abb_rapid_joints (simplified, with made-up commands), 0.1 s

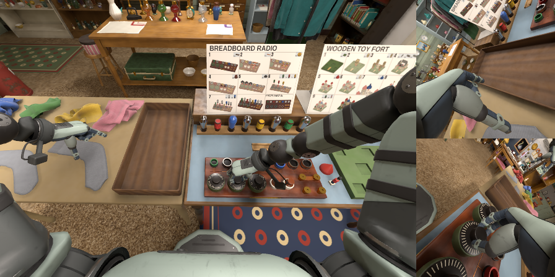R joints 132 18 6 127 -21 -11 -95, 358 -99 832, -1 1 -100, 0 100 1, 20, tips 14 22 104, 22 57 106, 2 54 105, -9 37 47. L joints 151 9 -59 118 -62 -18 -54, 403 387 975, 0 0 -100, -86 50 0, 61, tips 12 11 103, 13 -89 104, 5 -36 62, -9 -34 55. Torso joints 671. Base. Camera 128 13 1396, 59 0 -81, 2 -100 1
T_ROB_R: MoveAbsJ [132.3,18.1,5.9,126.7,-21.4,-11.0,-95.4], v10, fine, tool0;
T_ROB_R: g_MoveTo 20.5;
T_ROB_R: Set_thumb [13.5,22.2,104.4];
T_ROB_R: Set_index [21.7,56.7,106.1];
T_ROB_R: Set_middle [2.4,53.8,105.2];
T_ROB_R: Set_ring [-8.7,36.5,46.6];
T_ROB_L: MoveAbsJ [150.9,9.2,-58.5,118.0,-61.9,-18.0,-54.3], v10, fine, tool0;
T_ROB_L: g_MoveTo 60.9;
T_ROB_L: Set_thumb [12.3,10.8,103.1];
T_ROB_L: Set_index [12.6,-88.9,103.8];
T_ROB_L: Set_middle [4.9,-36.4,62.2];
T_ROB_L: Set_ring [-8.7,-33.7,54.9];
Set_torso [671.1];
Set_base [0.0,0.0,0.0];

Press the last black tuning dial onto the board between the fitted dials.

T_ROB_R: MoveAbsJ [132.6,18.2,5.8,126.7,-21.5,-11.3,-95.3], v30, fine, tool0;
T_ROB_R: g_MoveTo 8.5;
T_ROB_R: Set_thumb [13.5,22.1,104.4];
T_ROB_R: Set_index [21.6,57.2,106.6];
T_ROB_R: Set_ring [-8.6,36.1,47.0];
T_ROB_L: MoveAbsJ [150.8,9.3,-58.5,118.0,-61.9,-17.9,-54.5], v10, fine, tool0;
T_ROB_L: g_MoveTo 61.3;
T_ROB_L: Set_thumb [12.4,10.8,103.2];
T_ROB_L: Set_index [12.6,-89.8,103.7];
T_ROB_L: Set_middle [4.9,-36.4,62.3];
T_ROB_L: Set_ring [-8.7,-33.7,54.6];
Set_base [-0.1,-0.1,0.0];
